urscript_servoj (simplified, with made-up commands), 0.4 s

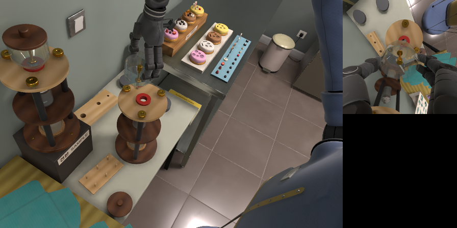R joints 136 20 -113 101 -68 39 13, 720 15 1241, 5 10 -99, -93 36 -1, 89, tips 0 -58 177, 15 53 178, -15 54 178. Torso joints 649. Camera 298 517 1816, 29 -56 -77, -75 -64 18
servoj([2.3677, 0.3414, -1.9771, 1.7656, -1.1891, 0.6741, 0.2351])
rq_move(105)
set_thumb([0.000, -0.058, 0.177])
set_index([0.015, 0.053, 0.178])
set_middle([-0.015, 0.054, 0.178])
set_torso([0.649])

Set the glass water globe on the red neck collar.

servoj([2.3469, 0.3810, -1.9660, 1.8516, -1.1780, 0.6353, 0.2738])
rq_move(130)
set_thumb([0.000, -0.042, 0.176])
set_index([0.015, 0.040, 0.177])
set_middle([-0.015, 0.042, 0.177])
